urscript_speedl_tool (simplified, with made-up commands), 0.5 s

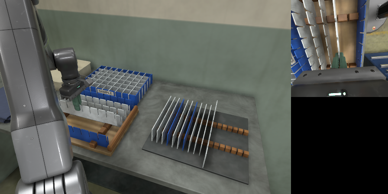R -291 514 677, 0 100 0, -34 0 -94, 2. Base. Camera 630, 0 56 83, 100 0 0

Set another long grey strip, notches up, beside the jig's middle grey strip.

speedl(in_tool([0.005, 0.001, 0.000, 0.00, 0.00, 0.00]), a=5)
rq_move(254)
set_base([0.000, 0.000, 0.000])
